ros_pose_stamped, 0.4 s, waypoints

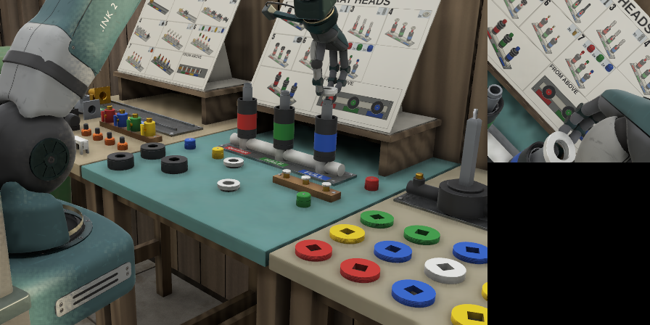R 716 -62 187, -1 0 -100, 99 -12 -1, 35, tips 15 21 124, 24 72 126, 6 72 125. Base. Camera -337 -580 413, 78 53 -32, 57 -82 1
pose: {position: {x: 0.7162, y: -0.0618, z: 0.1874}, orientation: {x: -0.748, y: -0.664, z: 0.004, w: 0.004}}
gripper: {position: 0.0354}
thumb: {thumb_x: 0.0150, thumb_y: 0.0214, thumb_z: 0.1242}
index: {index_x: 0.0239, index_y: 0.0717, index_z: 0.1255}
middle: {middle_x: 0.0065, middle_y: 0.0719, middle_z: 0.1251}
base: {forward: 0.0000, left: 0.0000, turn_left: 0.000}

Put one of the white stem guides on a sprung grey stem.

pose: {position: {x: 0.7221, y: -0.0615, z: 0.1832}, orientation: {x: -0.748, y: -0.664, z: 0.001, w: 0.001}}
gripper: {position: 0.0210}
thumb: {thumb_x: 0.0160, thumb_y: 0.0325, thumb_z: 0.1221}
index: {index_x: 0.0230, index_y: 0.0651, index_z: 0.1244}
middle: {middle_x: 0.0065, middle_y: 0.0668, middle_z: 0.1238}
